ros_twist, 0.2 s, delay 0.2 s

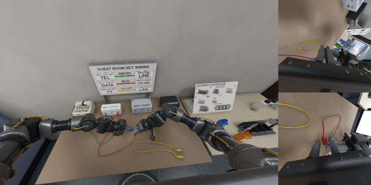R 397 -8 976, -2 67 -74, -31 70 64, 30. L 422 17 975, 7 -78 -62, 27 -59 76, 7. Base. Camera 132 -8 1621, 71 -7 -70, -10 -99 0

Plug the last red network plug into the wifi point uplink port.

right_twist: {linear: {x: 0.003, y: -0.001, z: 0.000}, angular: {x: 0.00, y: 0.00, z: 0.00}}
right_gripper: {position: 0.000}
left_twist: {linear: {x: 0.000, y: 0.000, z: 0.000}, angular: {x: 0.00, y: 0.00, z: 0.00}}
left_gripper: {position: 0.000}
cmd_vel: {linear: {x: 0.000, y: 0.000}, angular: {z: 0.00}}
